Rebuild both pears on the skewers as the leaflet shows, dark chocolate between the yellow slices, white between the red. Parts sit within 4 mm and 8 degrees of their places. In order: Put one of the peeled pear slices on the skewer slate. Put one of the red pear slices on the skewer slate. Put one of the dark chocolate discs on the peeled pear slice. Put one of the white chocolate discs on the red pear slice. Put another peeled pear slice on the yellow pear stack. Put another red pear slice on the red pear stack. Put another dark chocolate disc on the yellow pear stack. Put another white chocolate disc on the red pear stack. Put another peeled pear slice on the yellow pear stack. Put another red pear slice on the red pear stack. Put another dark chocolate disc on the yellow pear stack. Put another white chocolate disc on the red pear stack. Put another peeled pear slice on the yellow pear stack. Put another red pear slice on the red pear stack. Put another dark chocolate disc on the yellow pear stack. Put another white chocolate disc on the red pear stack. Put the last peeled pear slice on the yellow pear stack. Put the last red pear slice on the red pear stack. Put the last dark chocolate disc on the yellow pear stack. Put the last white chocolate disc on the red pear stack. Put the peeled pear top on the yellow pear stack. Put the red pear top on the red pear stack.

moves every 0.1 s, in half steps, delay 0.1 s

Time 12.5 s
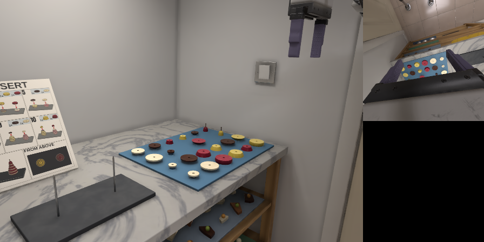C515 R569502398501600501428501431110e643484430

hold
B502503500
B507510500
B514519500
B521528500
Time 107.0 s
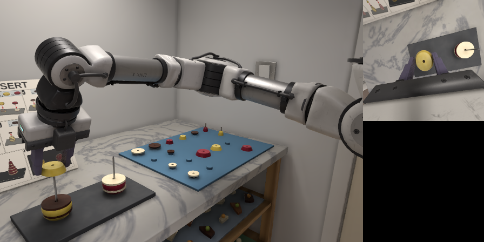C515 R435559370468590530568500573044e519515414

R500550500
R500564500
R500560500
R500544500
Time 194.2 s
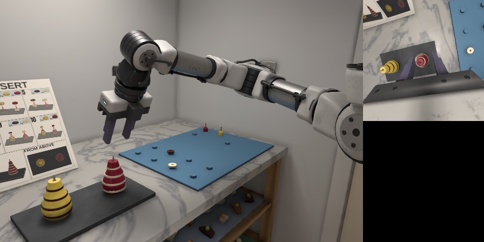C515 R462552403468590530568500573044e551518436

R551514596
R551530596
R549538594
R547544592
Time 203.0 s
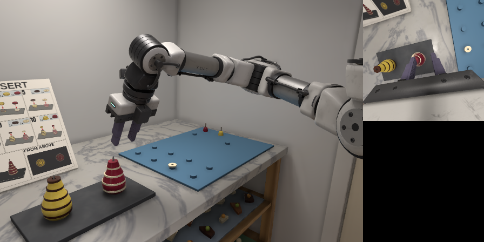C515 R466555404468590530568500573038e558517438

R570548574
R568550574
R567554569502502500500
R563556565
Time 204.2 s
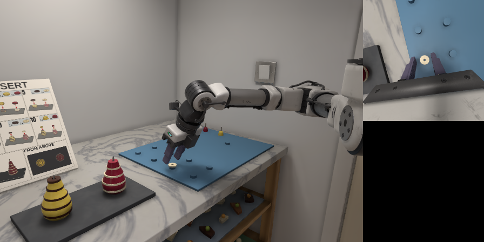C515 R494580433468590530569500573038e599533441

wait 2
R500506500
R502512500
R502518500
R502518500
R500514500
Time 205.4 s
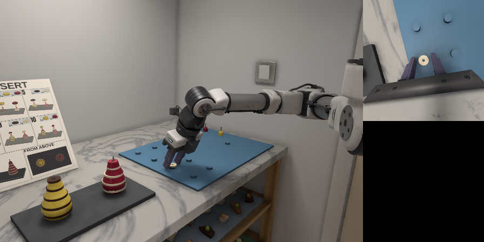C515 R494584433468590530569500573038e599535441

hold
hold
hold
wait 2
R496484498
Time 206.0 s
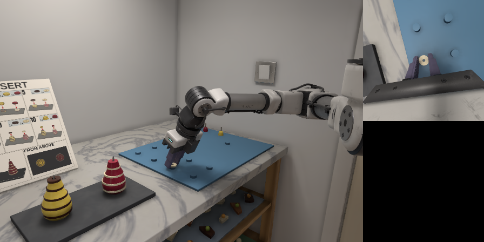C515 R494584433468590530569500573024e599535441

R489468489
R474448472
R457438455
R442434441
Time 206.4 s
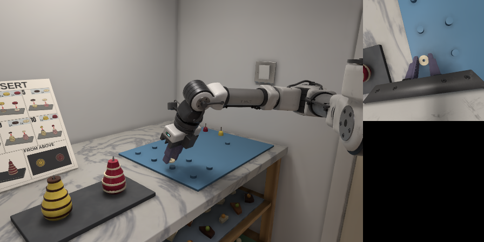C515 R492578431468590530569500573024e596532442

R433440433
R430446426
R428452424
R428458424
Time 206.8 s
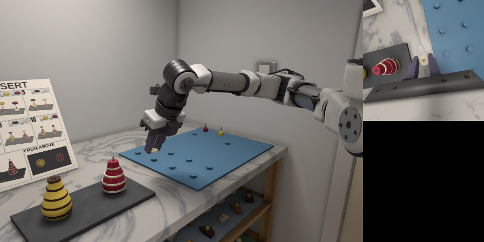C515 R479565417468590530569500573024e577524442

R428462424
R435472433e406482473
R444482441
R461496459498498500500
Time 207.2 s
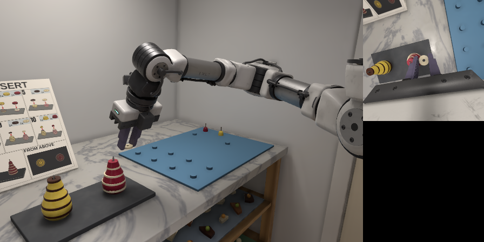C515 R463557401468590531569500573024e552517436

R474506474
R489508489
hold
R500500500
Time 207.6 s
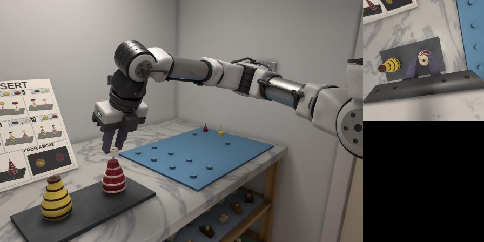C515 R459558396468590530568500573024e547517434

hold
hold
R500508500
R500514500
R500518500
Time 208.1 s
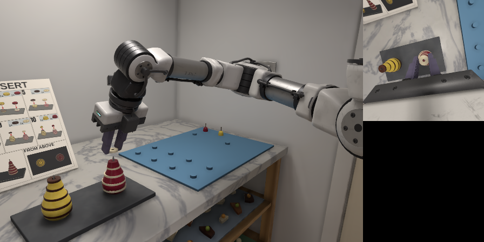C515 R459558396468590530568500573024e548518435

R500518500
R500518500
R500518500
R500514498
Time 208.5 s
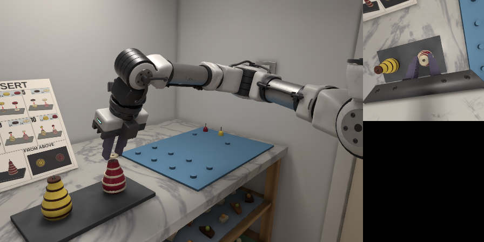C515 R459562396468590530568500573024e548519435

R500508498500502500514
hold
hold
hold
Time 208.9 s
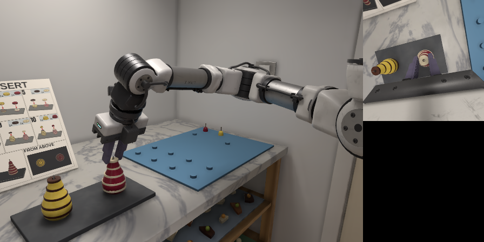C515 R459564395468590530569500573024e547520435

hold
hold
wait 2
R500484500
R502464502
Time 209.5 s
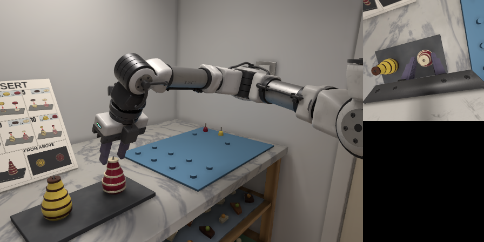C515 R459564395468590530569500573038e547520435

R509444513
R520436528
R538444553
R552460576
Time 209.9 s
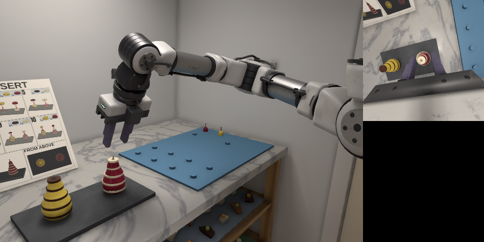C515 R461552399468590530569500573038e550516435

R561478591
R565490593e596518524
R567498594
R567504594
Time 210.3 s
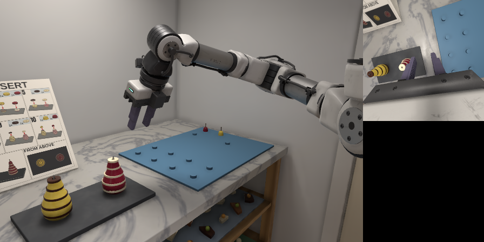C515 R474548417468590530569500573038e568516441

R565508593
R565510593
R565510593
R565512593
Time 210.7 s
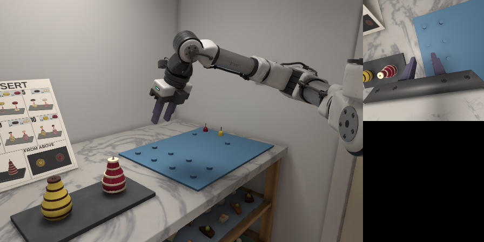C515 R487550437468590530569500573038e587520442

R565514591
R565518591
R565518593
R565520591
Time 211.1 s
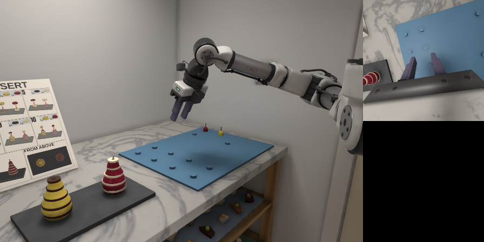C515 R500553456468590530569500573038e603525441

R565520591e551534484
R565522591e545532484
R565524591
R565524591502500500500
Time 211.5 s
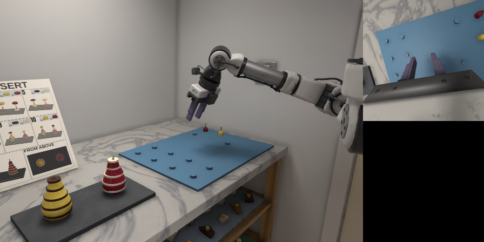C515 R513557475468590530569500573038e614531438

R565526589
R563526589
R563528589
R563528589
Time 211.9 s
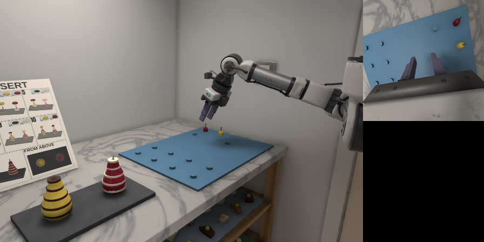C515 R526562493468590530568500573038e620534435

R563530589
R560532585
R552532574
R543530562
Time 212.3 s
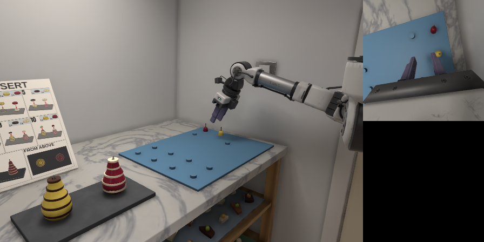C515 R538568512468590530568500573038e621537434

R529526542
R518520525
R507512511
R502504504
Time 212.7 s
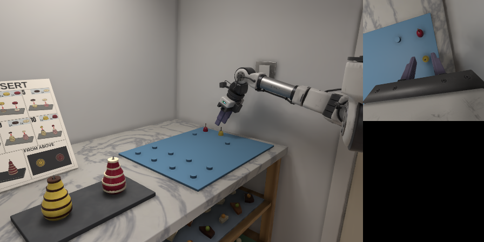C515 R544573520468590530568500573038e620538435

hold
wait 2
R500512500
R500526500
R498538500
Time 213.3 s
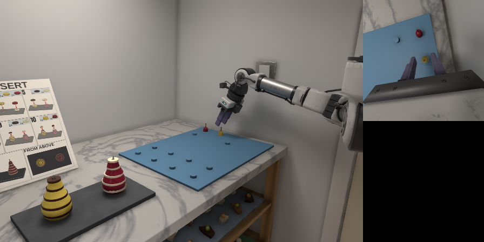C515 R543574520468590530569500573038e620539435

R498540500
R500536500
R500530500
R500518500
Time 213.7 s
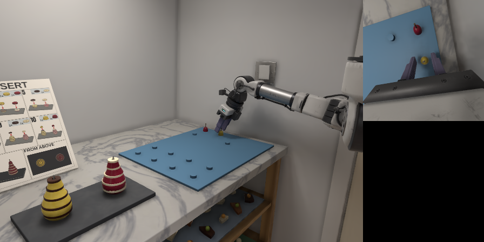C515 R543582520468590530569500573038e620543434

R500510500
hold
hold
R500500500500500500479
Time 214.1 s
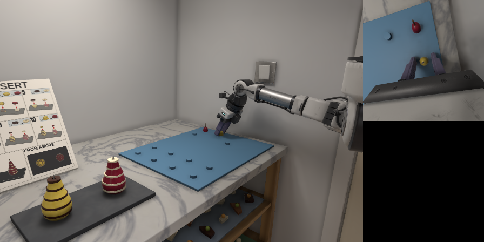C515 R543584520468590530569500573038e620544434

hold
hold
hold
hold
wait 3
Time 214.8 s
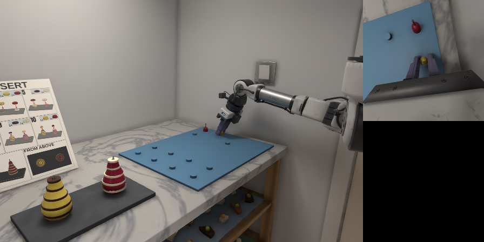C515 R543584520468590530569500573020e620544434

hold
hold
R496486494
R487472483
R471458460
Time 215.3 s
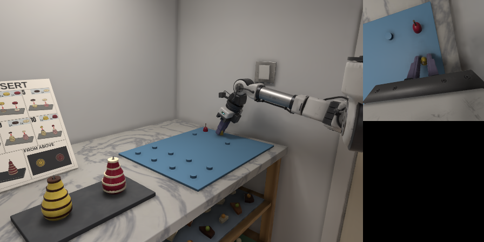C515 R543583519468590530569500573018e620544434

R455454438
R442456423
R436464417
R433468412
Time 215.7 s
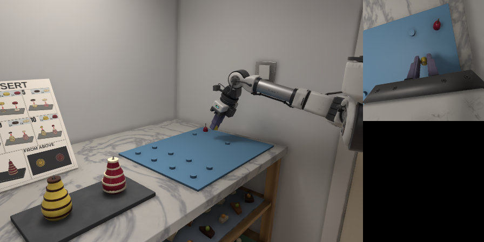C515 R533574506468590531569499573018e622540433

R433472410
R431474410e479494510
R433476410
R431478410
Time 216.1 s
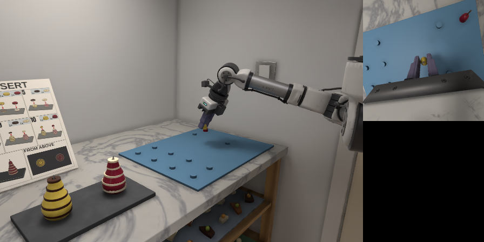C515 R520568487468590531569499573018e620538435

R431478410
R433480408
R433482408
R431482408
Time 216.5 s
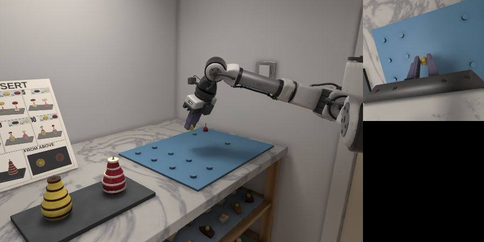C515 R505564466468590531569499573018e610534439

R431482410
R431484408
R431486408
R431486408
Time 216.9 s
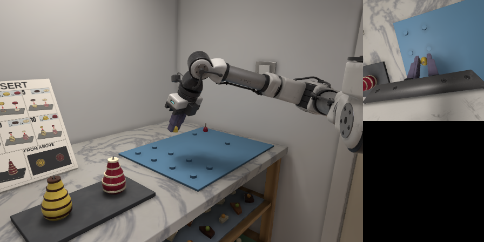C515 R493561450468590531569500573018e601531441

R431486408e413484509
R433486408e407488505
R431488408
R431488408
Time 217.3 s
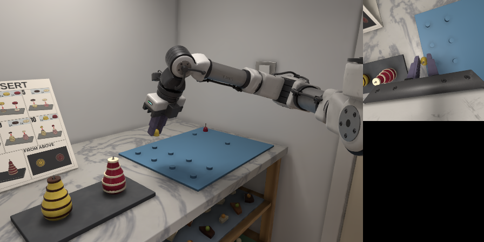C515 R479558431468590531569500573018e583527443

R431490408
R431490408498498500500
R431492408
R433492408
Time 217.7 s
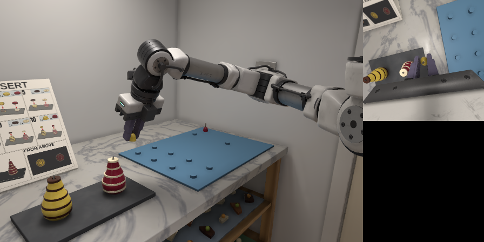C515 R465556412468590530568500573018e562523440

R433492408
R431494408
R431496406
R433498408e404492440
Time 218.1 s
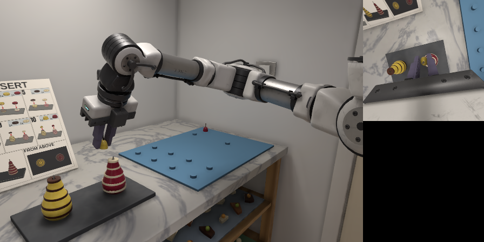C515 R451554393468590530568500573018e542519432

R435500411500500500500e411494437
R442504421e426498442
R451506434e442498449
R465510455e459506463
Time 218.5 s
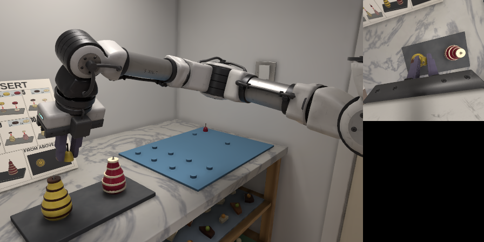C515 R438555374468590530568500573018e522517417

R478512470e474506476
R491510487
R496504496
hold
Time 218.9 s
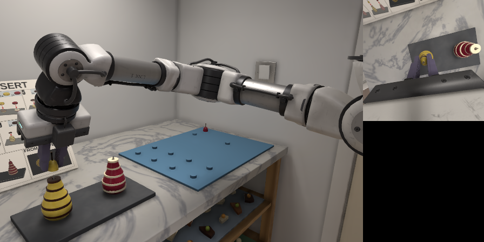C515 R435557370468590530568500573018e518518414

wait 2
R500506502
R498516504
R498522502
R498520502
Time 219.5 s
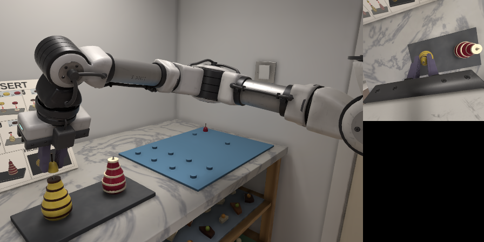C515 R435558370468590530568500573018e519519414

R500514500
R500508500500500500520
hold
hold
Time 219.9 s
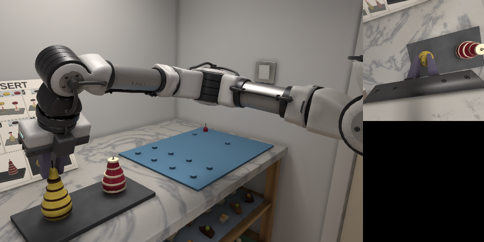C515 R434561370468590530568500573018e519520414

R500500500
hold
hold
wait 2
R500484500
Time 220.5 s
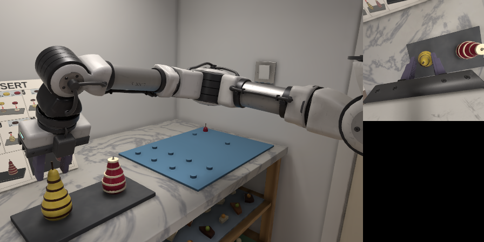C515 R434561370468590530568500573038e519520414

R500462500
R500434500
R502420502e503444492
R509420513e516434501
